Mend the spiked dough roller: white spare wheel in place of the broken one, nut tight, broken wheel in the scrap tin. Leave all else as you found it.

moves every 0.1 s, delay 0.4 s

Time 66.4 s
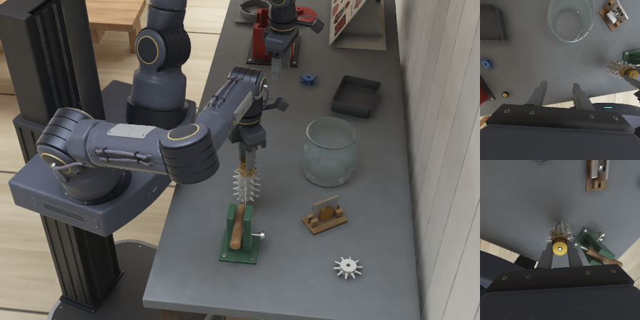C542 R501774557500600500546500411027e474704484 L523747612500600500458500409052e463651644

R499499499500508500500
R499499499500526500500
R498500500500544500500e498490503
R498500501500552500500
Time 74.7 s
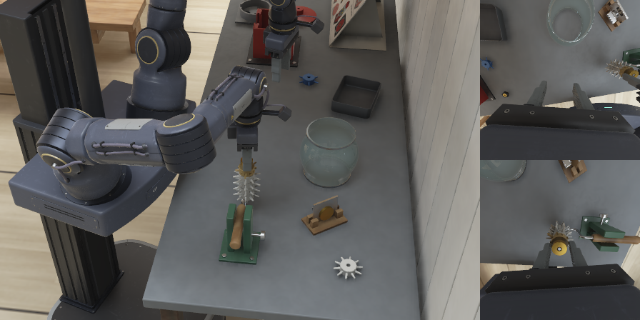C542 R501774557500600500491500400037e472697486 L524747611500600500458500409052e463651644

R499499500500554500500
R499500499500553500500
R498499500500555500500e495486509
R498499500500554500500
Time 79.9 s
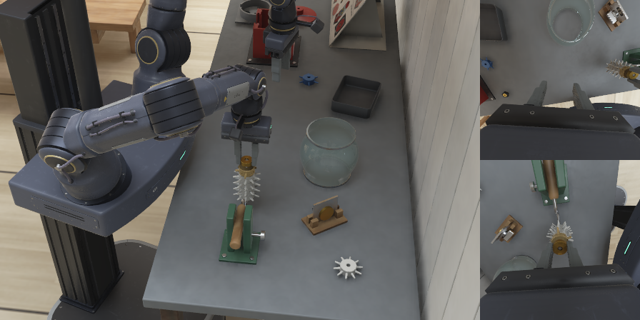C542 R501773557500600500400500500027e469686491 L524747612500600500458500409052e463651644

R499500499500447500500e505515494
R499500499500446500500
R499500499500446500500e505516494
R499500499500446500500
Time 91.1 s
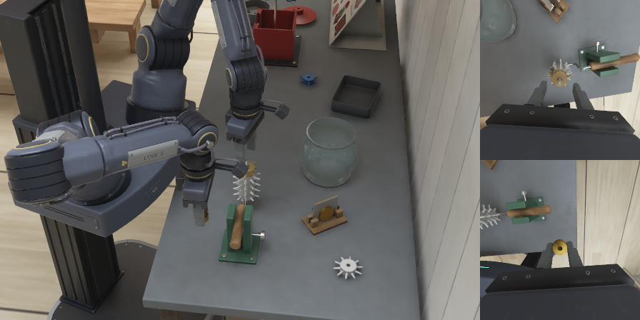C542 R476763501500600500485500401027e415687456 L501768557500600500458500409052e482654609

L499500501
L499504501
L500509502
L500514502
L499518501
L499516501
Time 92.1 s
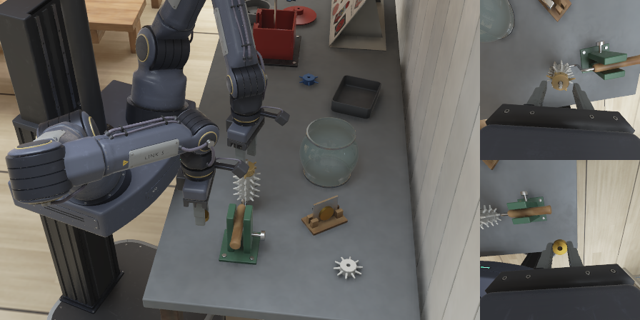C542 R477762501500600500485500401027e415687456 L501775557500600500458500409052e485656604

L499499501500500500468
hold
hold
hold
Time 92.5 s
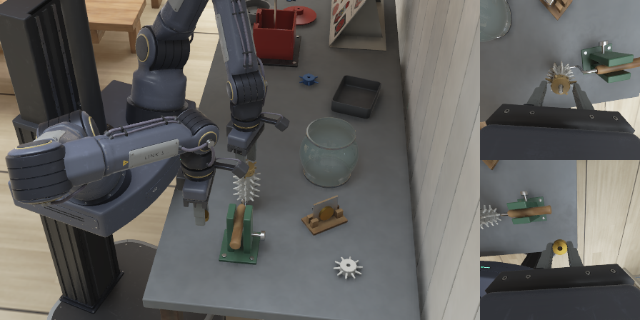C542 R477762501500600500485500401027e415687456 L501777557500600500458500409052e486656603

hold
hold
hold
hold
L499493501
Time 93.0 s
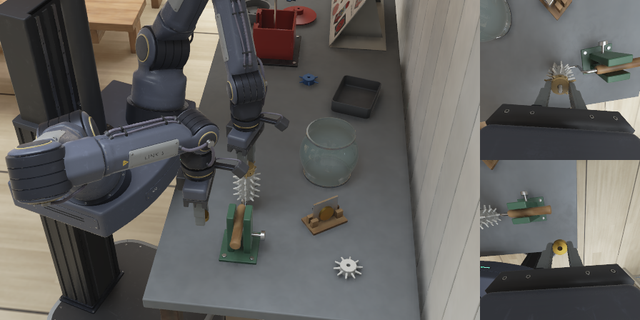C542 R477762501500600500485500401027e415687456 L501777557500600500458500409034e486656603

L499486501
L499478501
L500474503
L505473508
L510476516
L520484529
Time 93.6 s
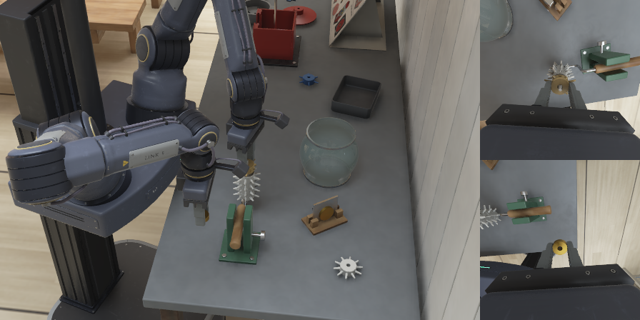C542 R477763501500600500485500401027e415687456 L501773557500600500458500409034e483655607

L529491540
L532497544
L533499546
L533500547
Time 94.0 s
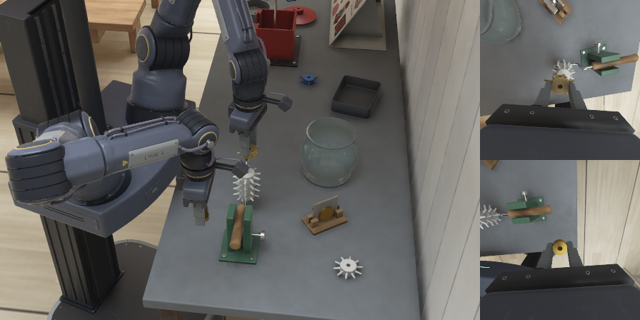C542 R477762501500600500485500401027e415687456 L503764560500600500458500409034e481652614

L532500546
L532501545
L532502545
L533504546
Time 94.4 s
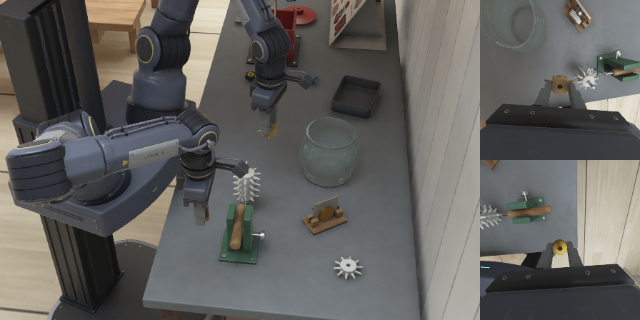C542 R477762501500600500485500401027e415687456 L518762580499600500458499409034e480652628

L532505545
L532506545
L532508545
L532510545
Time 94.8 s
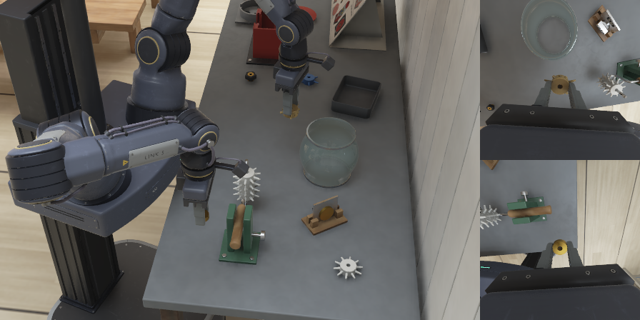C542 R477762501500600500485500401027e415687456 L533762600500600500458499409034e482654632

L532511545
L532512544
L531514543
L530516542
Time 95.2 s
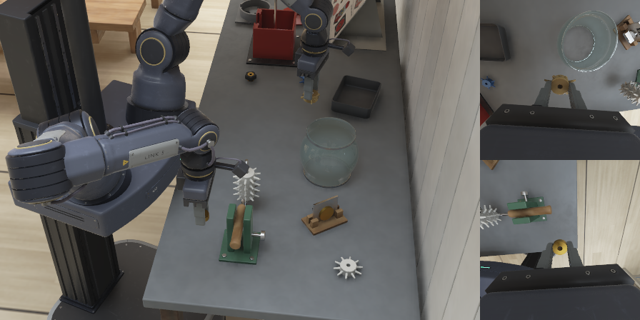C542 R477762501500600500485500401027e415687456 L547766619499600500458499409034e490658635

L530517542
L531518543
L530518542
L530520542
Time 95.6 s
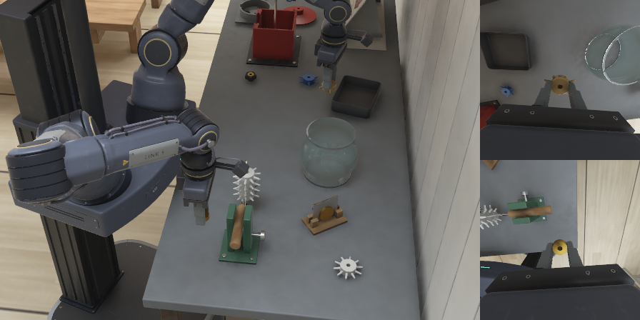C542 R477762501500600500485500401027e415687456 L561772637499600500458499409034e501667638

L529522541
L525525535
L520526528
L512522517
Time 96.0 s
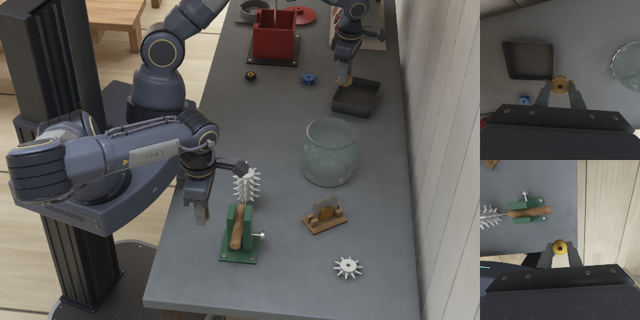C542 R477762501500600500485500401027e415687456 L575780656499600500458499409034e512681644

L505516507
L501508501
hold
hold
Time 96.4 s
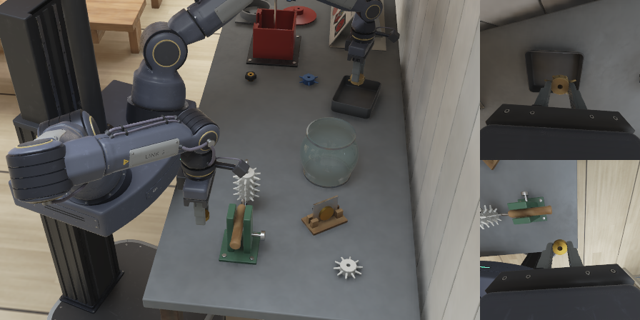C542 R477762501500600500485500401027e415687456 L586791670499600500458499409034e520697649

hold
hold
hold
L499498498
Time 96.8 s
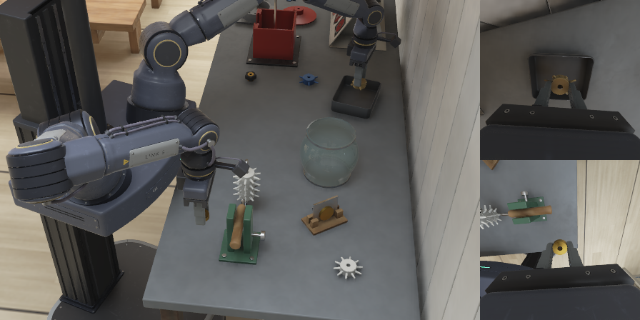C542 R477762501500600500485500401027e415687456 L587794671500600500458500409034e521698649

hold
hold
L498499500
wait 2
L498503500
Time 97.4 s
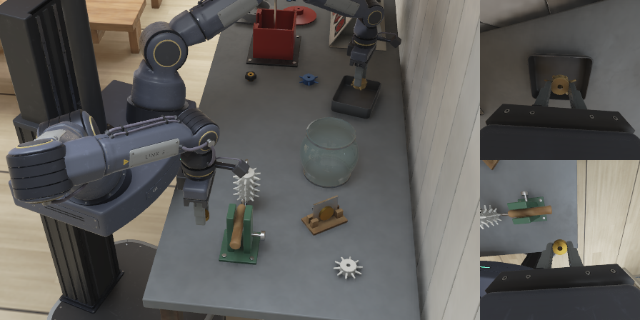C542 R477762501500600500485500401027e415687456 L587794670500600500458500409034e521698649

L497508501
L496517501
L495523502
L496524501
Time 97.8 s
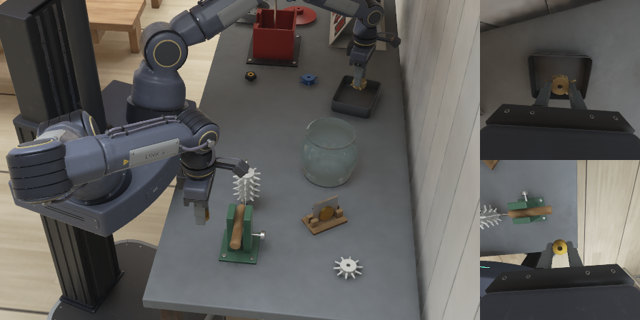C542 R477762501500600500485500401027e415687456 L586794670500600500458500409034e521698649

L498520500
L499514500
L499508500500500500514
L499503500
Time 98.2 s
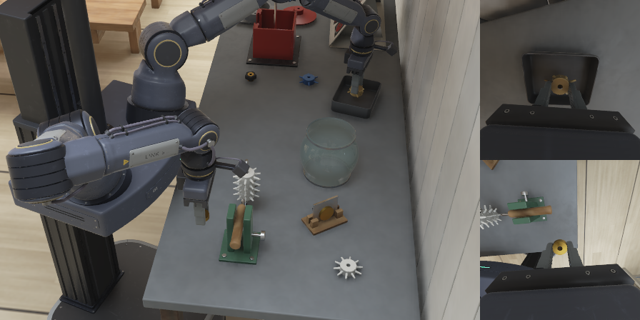C542 R477762501500600500485500401027e415687456 L585803671500600500458500409034e522701650

hold
hold
hold
hold
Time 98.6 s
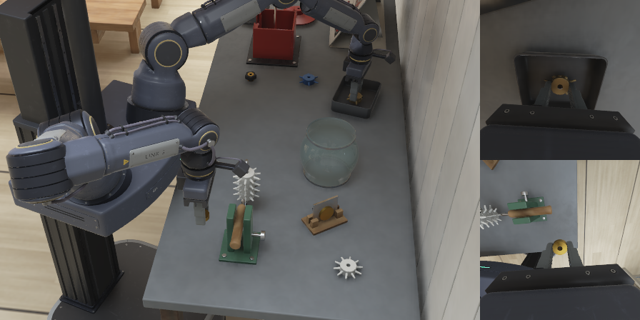C542 R477762501500600500485500401027e415687456 L585808671499600500458500409034e523706651

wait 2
L499492500500500499504
L499484499
L499471497500500500500
L498461494
L497458486
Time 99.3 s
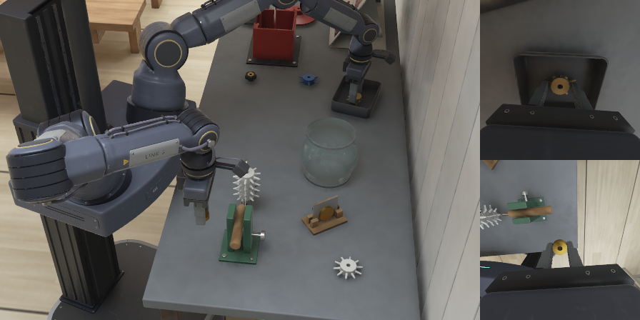C542 R477762501500600500485500401027e415687456 L585808671499600500458500409048e523706651

L496458477
L494461467
L493465459
L492471454
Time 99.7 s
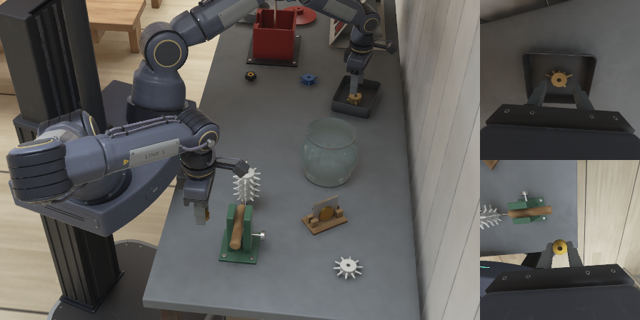C542 R477762501500600500485500401027e415687456 L585795669500600500458500409052e519695649

L492475450
L491480448
L491483447
L491486445
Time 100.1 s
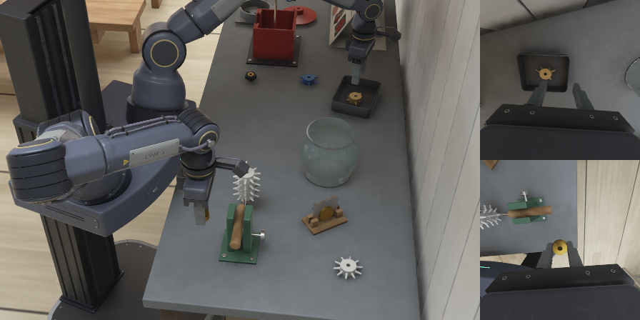C542 R477762501500600500485500401027e415687456 L583781657500600500458500409052e515684643

L491488447
R499499500 L491490446
L491492446
L491494445
